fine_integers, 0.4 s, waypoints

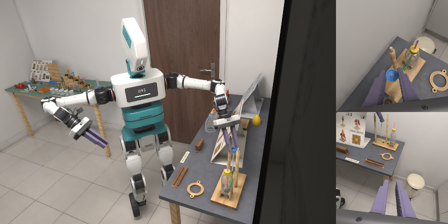R 427 -286 317, 41 65 -64, 85 -53 0, 18. L 654 335 235, 51 0 -86, -2 -100 -1, 29. Base. Camera 1467 -234 987, -85 25 -47, 33 94 -9
42728,-28577,31722,-22146,-12228,-10344,1827,65430,33530,23547,-30254,409,-8339,2929,0,0,0

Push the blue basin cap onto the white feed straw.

42942,-28484,31700,-22162,-12227,-10308,1827,65315,33624,23986,-30358,388,-7932,2331,0,0,1
